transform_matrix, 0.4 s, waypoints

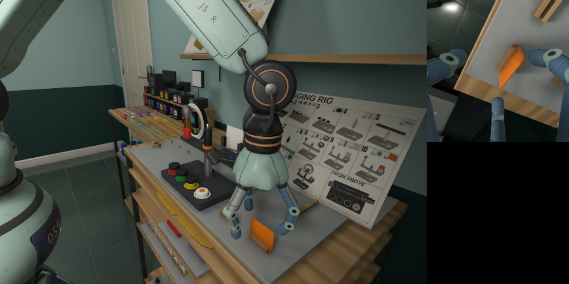R 470 -204 903, 0 0 -100, 95 31 0, 80, tips 0 -48 146, 41 24 146, -42 24 146. Base. Camera 281 -512 1195, 30 89 -35, 95 -32 1
matrix: -0.314 0.949 0.000 0.470 0.949 0.314 -0.001 -0.204 -0.001 -0.001 -1.000 0.903; gripper: 0.080; thumb: 0.000 -0.048 0.146; index: 0.041 0.024 0.146; middle: -0.042 0.024 0.146
base: 0.000 0.000 0.000

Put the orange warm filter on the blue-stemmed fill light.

matrix: -0.314 0.949 0.001 0.470 0.949 0.314 -0.002 -0.203 -0.003 0.000 -1.000 0.887; gripper: 0.081; thumb: 0.000 -0.049 0.147; index: 0.042 0.024 0.146; middle: -0.041 0.024 0.146
